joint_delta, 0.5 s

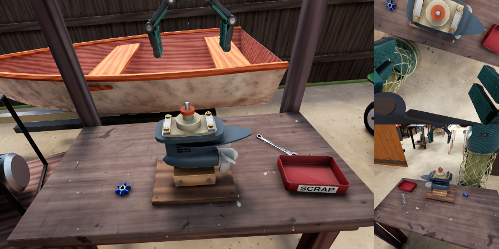R joints 158 -13 -13 118 23 -46 -37, 633 -252 445, 0 0 -100, 23 -97 0, 112. Torso joints 703. Base. Camera 236 -330 553, 80 20 -56, 20 -98 -7

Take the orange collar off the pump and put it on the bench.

R475499525514519542488500 T498 B500500500
